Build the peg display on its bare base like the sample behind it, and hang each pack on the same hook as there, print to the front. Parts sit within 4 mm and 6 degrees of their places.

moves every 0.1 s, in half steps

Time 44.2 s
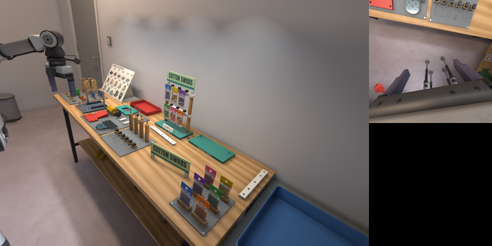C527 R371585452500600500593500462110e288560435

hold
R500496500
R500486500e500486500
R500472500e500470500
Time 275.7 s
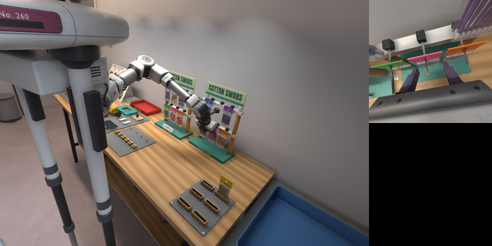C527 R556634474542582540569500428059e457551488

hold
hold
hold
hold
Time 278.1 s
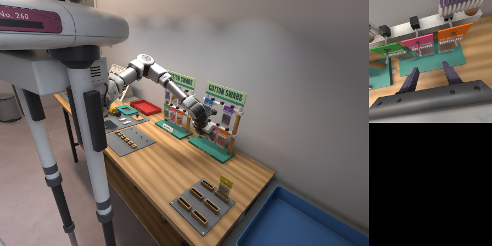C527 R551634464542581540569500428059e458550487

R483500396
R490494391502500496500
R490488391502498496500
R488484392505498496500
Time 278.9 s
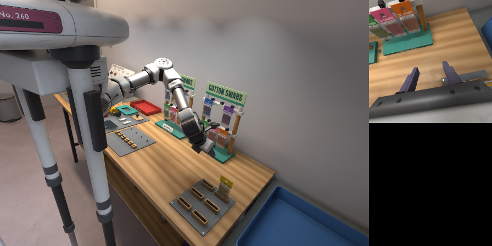C527 R545629420546577545570500428059e484550471

R492488394504500495500
R500496394504498495500
R507506394505498496500
R517524398505500496500
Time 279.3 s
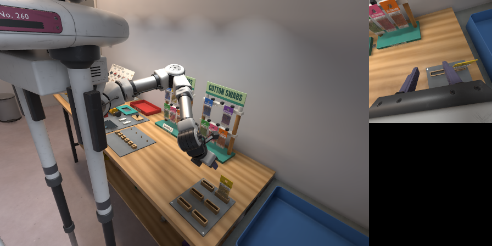C527 R545628398548574547571500429059e500554454

R529538407505500496500
R540554426
R544562445502500496500
R540556466
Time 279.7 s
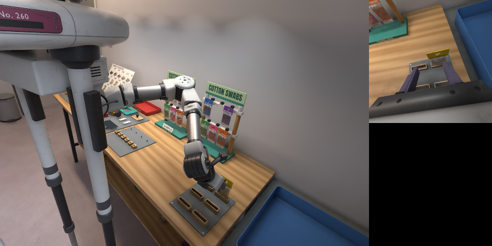C527 R551637383549572549571501429059e510562436

R530542480
R517522493
R506510498
hold
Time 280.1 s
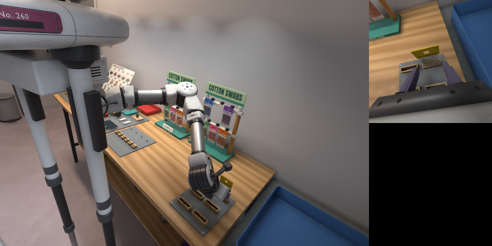C527 R557644380550571550571500429059e512566432

R500500500502500499500
hold
hold
hold
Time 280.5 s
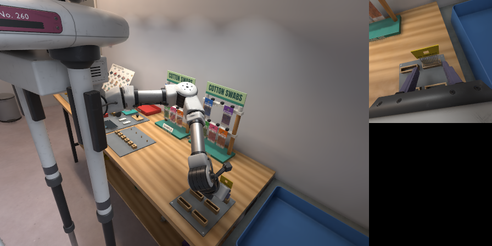C527 R557644380550570550571500429059e512566432

R506510505502500499504
R512518513
R519520519502500499500
R520514520e496512515
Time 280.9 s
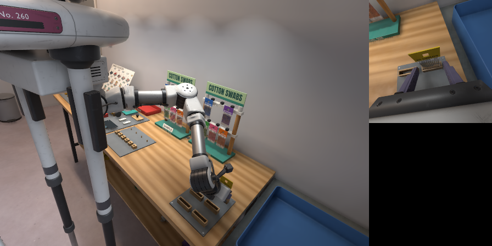C527 R559647382551570551571500429063e512567432

R512508513
R505504506
hold
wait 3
R500500500500500500497
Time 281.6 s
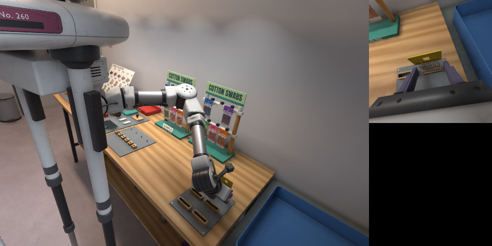C527 R560648384551570551571500429063e512568434

R500500500500500500496
hold
R500500500500500500497
hold
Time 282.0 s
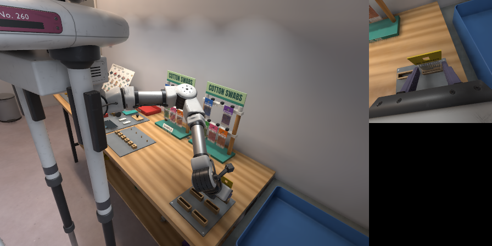C527 R560648384551570551571500429056e512568434

R500500500500500500497
hold
R500500500500500500497
hold
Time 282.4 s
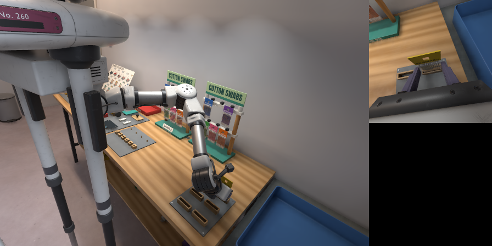C527 R560648384551570551571500429051e512568434

hold
R499500498500500500497
hold
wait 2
R500486500
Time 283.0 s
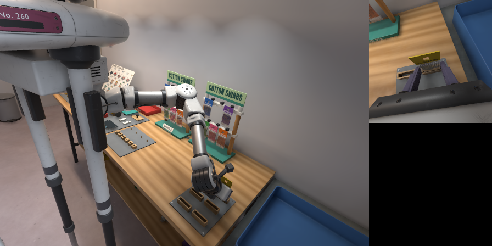C527 R560648384551569551571500429049e512568433

R500472500500500500497
R500462500500500500509
R501462504500500500497
R497458530500500500496
